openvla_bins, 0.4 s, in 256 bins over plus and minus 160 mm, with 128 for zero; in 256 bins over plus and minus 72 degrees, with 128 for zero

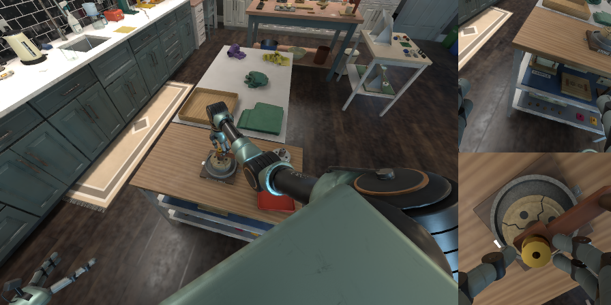R -47 -16 872, 0 62 79, 69 57 -45, 37, tips 0 -28 145, 12 26 146, -12 27 146. L -507 351 564, 17 -37 92, 98 -4 -19, 126, tips 0 75 145, 12 -74 147, -12 -74 147. Base. Head -30 52. Camera 841, 0 -61 -79

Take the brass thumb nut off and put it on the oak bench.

128 128 128 128 129 129 56 128 134 128 128 122 128 128 121 128 128 128 128 128 128 128 255 128 128 128 128 128 128 128 128 128 128 128 128 128 128
